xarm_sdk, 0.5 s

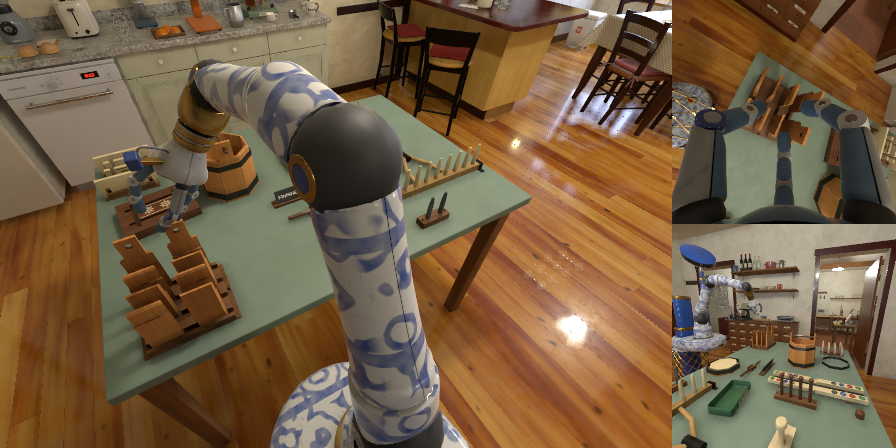R 523 202 328, -2 61 -79, 100 2 0, 45, tips 0 -31 147, 26 15 147, -26 15 147. Base. Camera 11 114 730, 61 -33 -72, -47 -88 0
arm.set_servo_cartesian([523.5, 202.2, 328.2, -179.7, -37.9, 91.0])
arm.set_gripper_position(267)
arm.move_thumb(0.0, -31.0, 146.6)
arm.move_index(26.2, 15.0, 146.7)
arm.move_middle(-25.8, 15.0, 146.7)
base.move(0.0, 0.0, 0.0)

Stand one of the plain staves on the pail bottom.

arm.set_servo_cartesian([527.8, 190.0, 273.7, -179.7, -37.9, 91.0])
arm.move_thumb(0.0, -30.3, 146.3)
arm.move_index(26.7, 15.3, 146.8)
arm.move_middle(-26.0, 15.2, 146.8)
